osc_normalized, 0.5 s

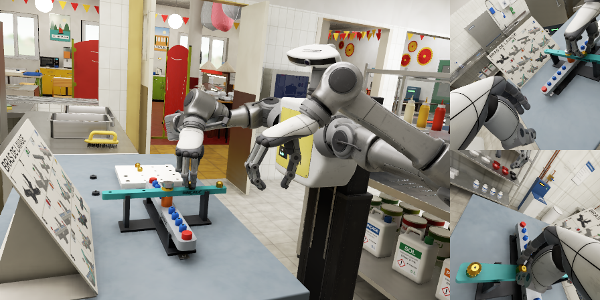R 544 155 122, 0 0 -100, 50 87 0, 10, tips 16 35 134, 25 62 136, 6 60 135, -11 47 60. L 467 451 220, 0 0 -100, -97 26 0, 36, tips 14 -24 134, 25 -77 135, 7 -77 135, -11 -77 131. Base. Camera 841 1064 440, -38 -90 -23, -92 37 9

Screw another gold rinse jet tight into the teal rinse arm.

[0.002, -0.001, -0.001, 0.005, 0.002, -0.381, 1.00, -0.007, 0.003, -0.005, 0.000, 0.000, 0.000, 0.000, 0.000, 0.000, 0.000, 0.000, 0.000, 0.000, 0.000, 0.000, 0.000, 0.000, 0.000, 0.30, 0.000, 0.000, 0.000, 0.000, 0.000, 0.000, 0.000, 0.000, 0.000, 0.000, 0.000, 0.000, 0.000, 0.000, 0.000]
